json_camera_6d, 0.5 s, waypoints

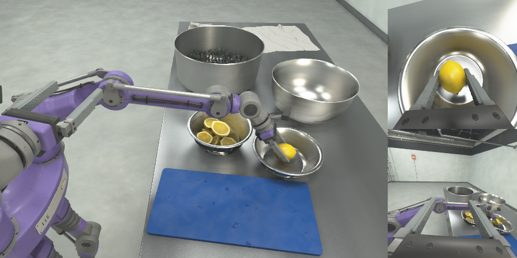R -218 -69 508, 22 -59 78, 97 18 -14, 80. L 320 84 975, 62 67 41, -23 65 -72, 57. Camera 1639, 1 -75 -66
{"right": {"position": [-0.218, -0.069, 0.508], "rotation": [0.056, -0.788, -0.613, 0.973, 0.180, -0.143], "gripper": 0.080}, "left": {"position": [0.320, 0.084, 0.975], "rotation": [0.753, -0.353, -0.556, -0.229, 0.652, -0.723], "gripper": 0.057}}

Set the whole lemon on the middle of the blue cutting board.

{"right": {"position": [-0.219, -0.069, 0.508], "rotation": [0.056, -0.789, -0.612, 0.973, 0.180, -0.143], "gripper": 0.080}, "left": {"position": [0.266, 0.049, 0.896], "rotation": [0.750, -0.347, -0.562, -0.238, 0.652, -0.720], "gripper": 0.051}}
